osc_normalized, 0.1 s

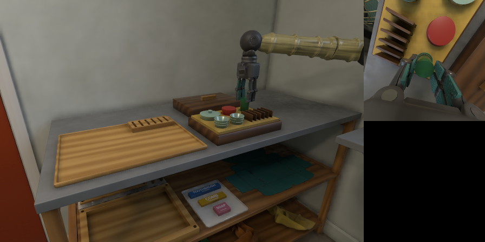R 490 -591 112, 0 0 -100, 87 -49 0, 41. Camera 380 364 349, 38 -86 -36, -92 -40 -1

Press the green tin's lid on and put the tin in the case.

[-0.001, -0.004, -0.035, 0.000, 0.000, 0.000, 0.44]
